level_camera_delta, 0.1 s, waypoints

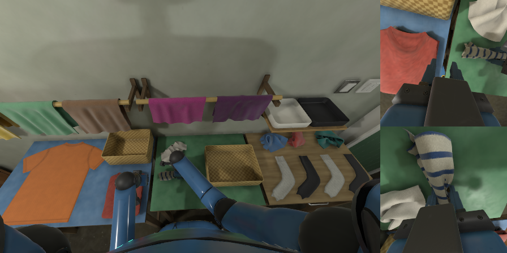R -64 881 324, 0 100 0, 5 0 -100, 30. L -251 788 261, -1 94 34, 100 -1 5, 37. Base. Head -3 52. Camera 1684, 0 78 62, 100 0 0

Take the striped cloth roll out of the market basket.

R500503498501500500495 L501500499500500500500 B500500500
